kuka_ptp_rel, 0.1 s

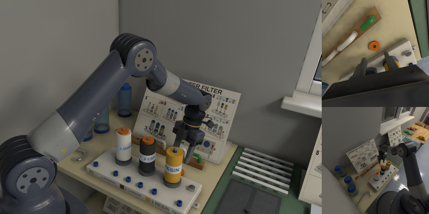R joints 21 58 63 0 75 -2, 532 -186 79, -25 9 -96, -34 -94 0, 52. Torso joints 465. Base. Camera -217 -490 686, 79 42 -45, 50 -87 6

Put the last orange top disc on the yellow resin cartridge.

PTP_REL {A1 0.00, A2 1.06, A3 -0.01, A4 0.00, A5 -1.05, A6 0.01}
